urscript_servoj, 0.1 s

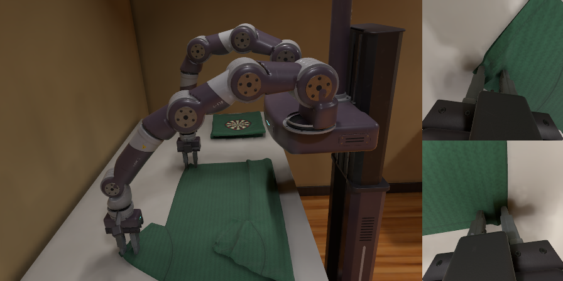R joints 9 64 24 80 0 11 -99, 451 -252 15, 1 0 -100, 100 -1 1, 30. L joints 7 82 19 37 0 42 -97, 575 252 15, 1 1 -100, -100 0 -1, 29. Torso joints 833. Base. Camera 245 965 657, 8 -91 -40, -100 -5 -8
servoj([0.1625, 1.1188, 0.4158, 1.3988, 0.0087, 0.2001, -1.7341]) # right
rq_move(174) # right
servoj([0.1197, 1.4315, 0.3251, 0.6418, -0.0073, 0.7345, -1.6882]) # left
rq_move(176) # left
set_torso([0.833])
set_base([0.000, 0.000, 0.0000])

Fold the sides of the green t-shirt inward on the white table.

servoj([0.1625, 1.1151, 0.4217, 1.4063, 0.0089, 0.1915, -1.7342]) # right
rq_move(188) # right
servoj([0.1199, 1.4191, 0.3399, 0.6562, -0.0080, 0.7199, -1.6880]) # left
rq_move(187) # left
